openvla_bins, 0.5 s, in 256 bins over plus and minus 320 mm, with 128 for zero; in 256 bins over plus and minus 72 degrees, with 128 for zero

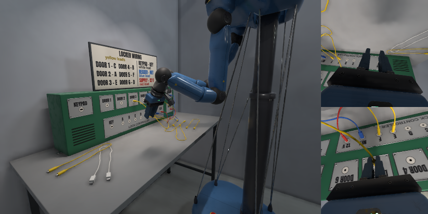R -40 -79 1222, -46 75 47, -58 15 -80, 11. L -58 42 771, -31 82 48, -70 14 -70, 27. Base. Camera 1157, -2 -99 -17

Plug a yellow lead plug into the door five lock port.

123 127 131 128 128 128 0 128 128 128 128 128 128 72 128 128 128
